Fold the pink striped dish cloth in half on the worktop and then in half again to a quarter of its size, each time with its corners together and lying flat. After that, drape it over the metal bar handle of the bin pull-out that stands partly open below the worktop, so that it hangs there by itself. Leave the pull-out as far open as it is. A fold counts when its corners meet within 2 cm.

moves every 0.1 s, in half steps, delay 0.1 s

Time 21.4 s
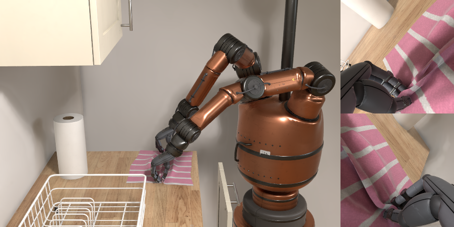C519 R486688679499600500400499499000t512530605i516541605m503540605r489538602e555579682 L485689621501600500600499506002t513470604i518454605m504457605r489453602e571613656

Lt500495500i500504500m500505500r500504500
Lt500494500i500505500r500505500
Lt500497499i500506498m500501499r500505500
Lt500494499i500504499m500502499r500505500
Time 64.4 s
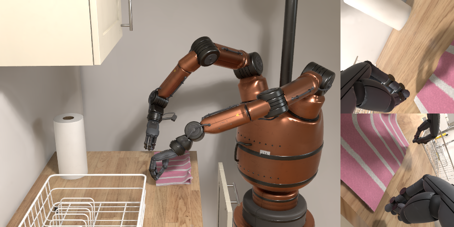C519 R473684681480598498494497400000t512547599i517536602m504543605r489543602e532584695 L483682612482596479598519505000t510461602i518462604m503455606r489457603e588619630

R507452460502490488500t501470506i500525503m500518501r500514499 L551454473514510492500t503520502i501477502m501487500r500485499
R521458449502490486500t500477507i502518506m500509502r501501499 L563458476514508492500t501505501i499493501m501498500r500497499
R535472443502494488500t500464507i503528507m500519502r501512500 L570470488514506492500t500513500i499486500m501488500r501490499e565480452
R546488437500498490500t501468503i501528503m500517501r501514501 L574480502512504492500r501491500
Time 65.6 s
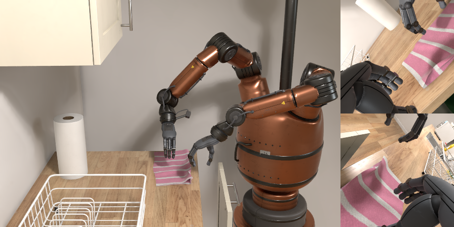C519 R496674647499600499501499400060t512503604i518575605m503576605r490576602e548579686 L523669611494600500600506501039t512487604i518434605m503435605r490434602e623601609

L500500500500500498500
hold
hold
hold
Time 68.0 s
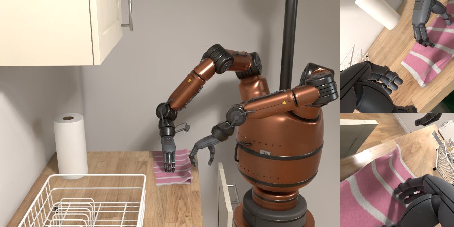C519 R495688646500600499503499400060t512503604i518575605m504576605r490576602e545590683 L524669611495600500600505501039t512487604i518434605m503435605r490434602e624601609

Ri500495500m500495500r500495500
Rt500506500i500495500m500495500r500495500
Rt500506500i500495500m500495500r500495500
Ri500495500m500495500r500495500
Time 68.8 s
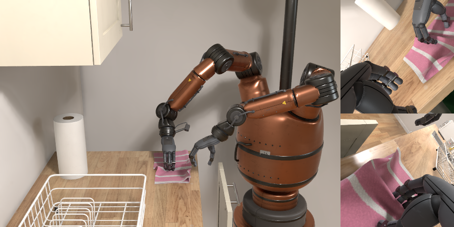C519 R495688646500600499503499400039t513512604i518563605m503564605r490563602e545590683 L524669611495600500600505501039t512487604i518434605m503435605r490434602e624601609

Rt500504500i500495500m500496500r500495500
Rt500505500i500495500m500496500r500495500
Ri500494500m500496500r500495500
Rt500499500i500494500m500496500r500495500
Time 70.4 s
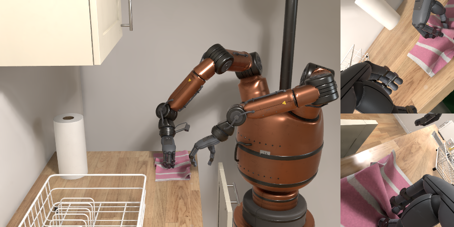C519 R495688646500600499503499400013t512515604i518539604m503541605r490540603e544590683 L524669611495600500600505501039t512487604i518434605m503435605r490434602e624601609

Rt501511499i499497499m500500499
Rt501519497i499493497m500498498
Rt502524494i499489494m501496497
Rt502520494i498490495m501494498
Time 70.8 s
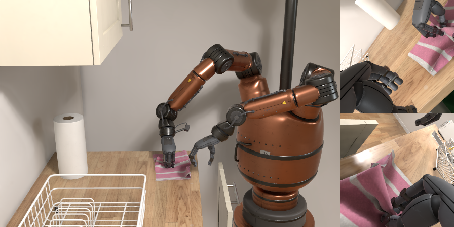C519 R495688646500600499503499400003t513523604i518537604m503539604r490538602e544590683 L524669611495600500600505501039t512487604i518434605m503435605r490434602e624601609

hold
hold
Rt502519494m500494498
Rt502520494
hold
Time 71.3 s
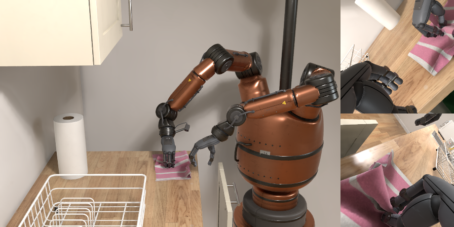C519 R495688646500600499503499400002t513524604i519538604m505538605r490538602e544590683 L524669611495600500600505501039t512487604i518434605m503435605r490434602e624601609

hold
R502480500496500500500t502521493
R502454498492500498500
R500430492486500498500
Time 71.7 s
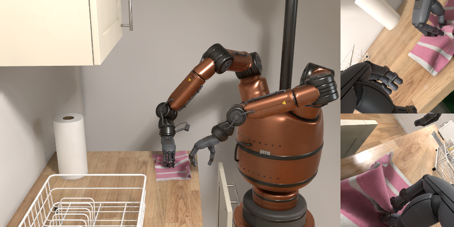C519 R495687646500600498503498400002t513524604i519538604m506538605r490538602e545588684 L523669611495600500600505501039t512487604i518434605m503435605r490434602e624601609

R502418488482498500500
R501418478480498501500
R501422466478500499500e508464516
R501430452476500499500
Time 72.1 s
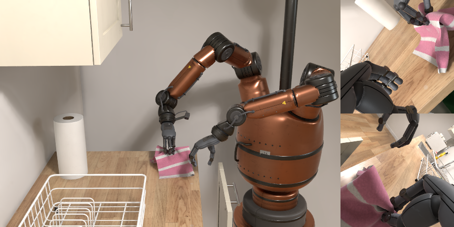C519 R495673644500599487503487401002t513524604i519538604m506538605r490538602e545578688 L524669611495600500600505501039t512487604i518434605m503435605r490434602e624601609

R503438446476500499500
R503452452480500499500
R503466466486500498500
R500480482492500500500
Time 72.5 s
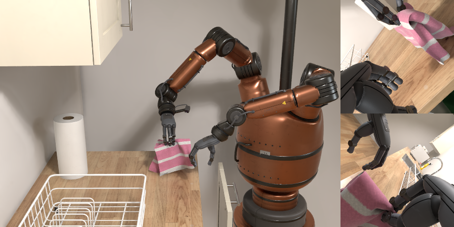C519 R496657632501595469503469405002t513524604i519538604m506538606r490538602e546574690 L524669611495600500600505501039t512487604i518434605m503435605r490434602e624601609

R500492494496500500500
hold
hold
hold
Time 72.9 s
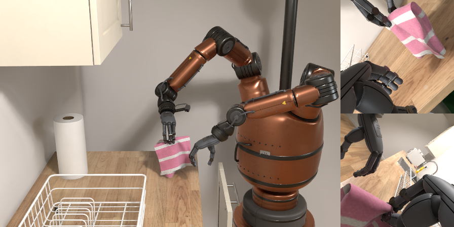C519 R496655629501594466503466406002t513524604i519538604m506538606r490538602e546573691 L524669611495600500600505501039t512487604i518434605m503435605r490434602e624601609

hold
hold
hold
hold
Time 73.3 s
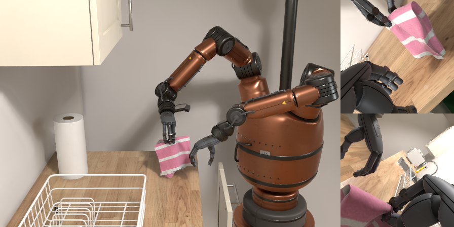C519 R496655629501594466503466406002t513524604i519538604m506538606r490538602e546573691 L524669611495600500600505501039t512487604i518434605m503435605r490434602e624601609

hold
hold
hold
hold
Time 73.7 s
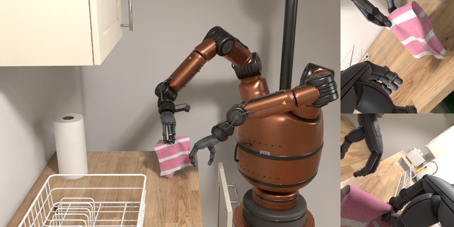C519 R496655629501594466503466406002t513524604i519538604m506538606r490538602e546573691 L524669611495600500600505501039t512487604i518434605m503435605r490434602e624601609

hold
hold
hold
hold
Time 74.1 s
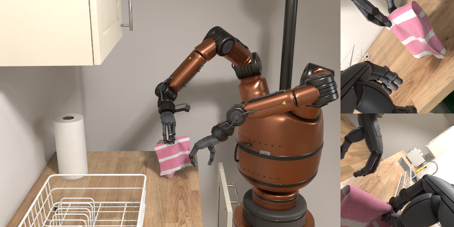C519 R496655629501594466503466406002t513524604i519538604m506538606r490538602e546573691 L524669611495600500600505501039t512487604i518434605m503435605r490434602e624601609

hold
hold
hold
hold
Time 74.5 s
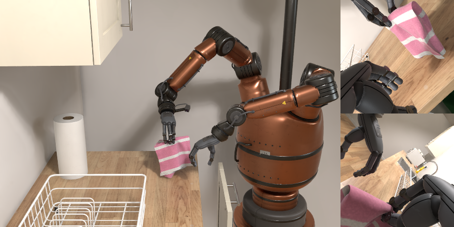C519 R496655629501594466503466406002t513524604i519538604m506538606r490538602e546573691 L524669611495600500600505501039t512487604i518434605m503435605r490434602e624601609

hold
hold
hold
hold
R502486490498500500500
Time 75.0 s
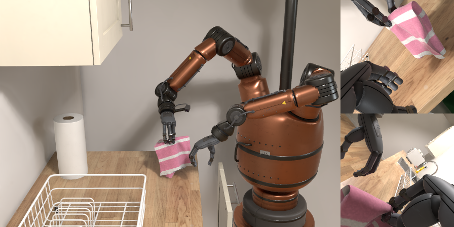C519 R496655629501594466503466406002t513524604i519538604m506538606r490538602e546573691 L524669611495600500600505501039t512487604i518434605m503435605r490434602e624601609

R501476478496500500500
R501476468494500500500
R501484468492500500500
R501498474492502500500
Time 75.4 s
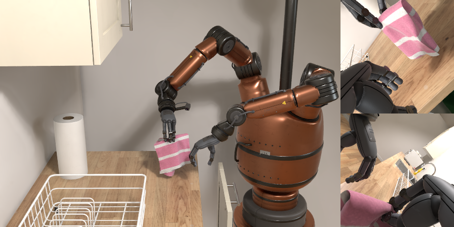C519 R496652626501593464503464407002t513524604i519538604m506538606r490538602e547573690 L524669611495600500600505501039t512487604i518434605m503435605r490434602e624601609

R500510488492502500500
R500518516492500500500
R499522542492498500500
R497526556490500498500e482504508
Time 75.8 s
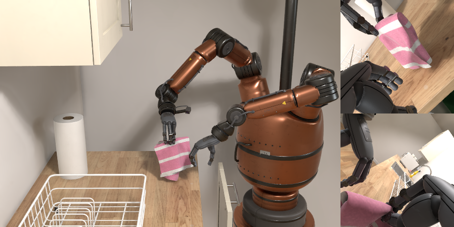C519 R496653622501591458503458409002t513524604i519538604m506538606r490538602e545575690 L524669611495600500600505501039t512487604i518434605m503435605r490434602e624601609

R498528558490500498500
R500528560492500500500
R498530562490500500500
R498532564488500500500
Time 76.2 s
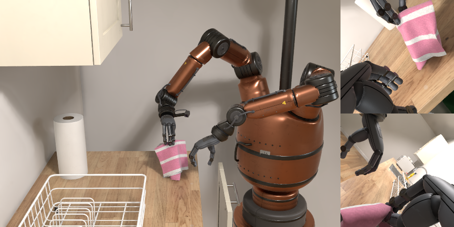C519 R495659635501588452503452412002t513524604i519538604m506538606r490538602e541576693 L524669611495600500600505501039t512487604i518434605m503435605r490434602e624601609

R498534566488500498500
R498534566488500498500
R498536564486500498500
R498540562484500498500
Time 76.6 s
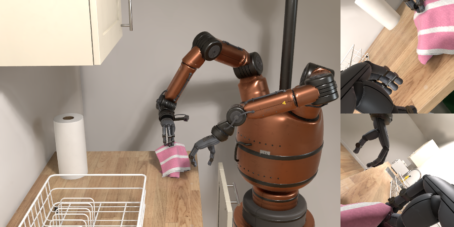C519 R495666649501583444502444417002t513524604i519538604m506538606r490538602e533580697 L523669611495600500600505501039t512487604i518434605m503435605r490434602e624601609

R498542562484500500500e458554519
R498540560484500500500
R497536556484500498500
R497532552486500498500
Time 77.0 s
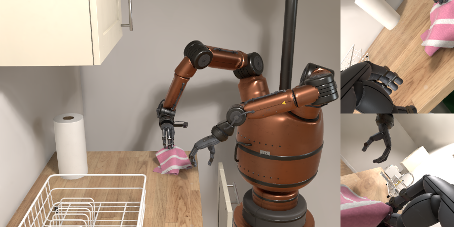C519 R495675662501576435502435424002t513524604i519538604m506539606r490538602e524590702 L523669611495600500600505501039t512487604i518434605m503435605r490434602e624601609

R497530550488500500500
R497526550488500500500e469542535
R499524548488498500500e467530547
R499520544490498500500e467526553
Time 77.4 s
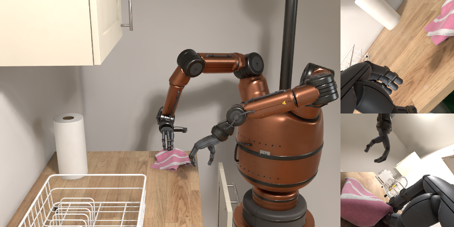C519 R494681673502569427502427431002t513524604i519538604m506539606r490538602e517600709 L524669611495600500600505501039t512487604i518434605m503435605r490434602e624601609

R499518538492500498500e473522549
R499510522e485512530
R500502508
hold
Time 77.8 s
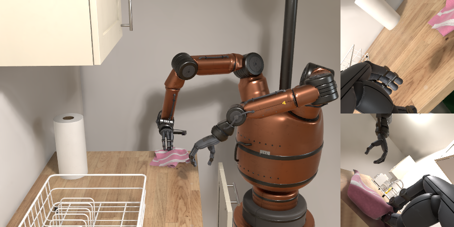C519 R494685680503564424502423436002t513524604i519538604m506539606r490538602e512605718 L523669611495600500600505501039t512487604i518434605m503435605r490434602e624601609

hold
hold
L495500524498500502500t500499500i500501500m500501500r500503500
L489504548496500504500t501494500i500503500m500502500r500507500
